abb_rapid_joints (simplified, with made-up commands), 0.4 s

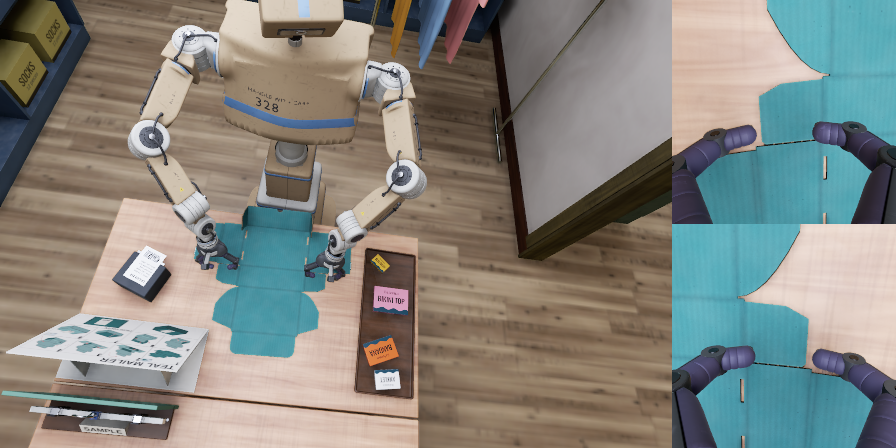R joints 81 15 -121 68 -40 -2 -125, 495 -158 39, 23 18 -96, 5 -98 -17, 45, tips 0 -31 130, 0 31 130. L joints 84 18 -125 76 -37 -6 -116, 481 177 40, 25 -16 -95, 5 -98 18, 44, tips 0 31 130, 0 -30 130. Torso joints 640. Base. Camera 878 110 1303, -43 7 -90, -11 99 13
T_ROB_R: MoveAbsJ [80.9,15.0,-120.6,67.9,-39.9,-2.5,-125.0], v10, fine, tool0;
T_ROB_R: g_MoveTo 45.5;
T_ROB_R: Set_thumb [0.0,-31.3,130.1];
T_ROB_R: Set_index [0.0,30.7,130.4];
T_ROB_L: MoveAbsJ [83.6,18.4,-125.3,76.4,-36.7,-6.3,-115.9], v10, fine, tool0;
T_ROB_L: g_MoveTo 44.4;
T_ROB_L: Set_thumb [0.0,31.1,130.2];
T_ROB_L: Set_index [0.0,-29.9,130.3];
Set_torso [639.6];
Set_base [0.0,0.0,0.0];

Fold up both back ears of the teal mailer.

T_ROB_R: MoveAbsJ [76.0,12.3,-122.2,60.4,-36.1,-1.1,-127.6], v100, fine, tool0;
T_ROB_R: Set_thumb [0.0,-30.6,130.2];
T_ROB_R: Set_index [0.0,31.3,130.3];
T_ROB_L: MoveAbsJ [77.2,16.9,-123.4,69.3,-35.1,-6.6,-120.5], v100, fine, tool0;
T_ROB_L: g_MoveTo 44.8;
T_ROB_L: Set_thumb [0.0,31.3,130.2];
T_ROB_L: Set_index [0.0,-30.2,130.4];
Set_base [0.1,0.1,0.0];
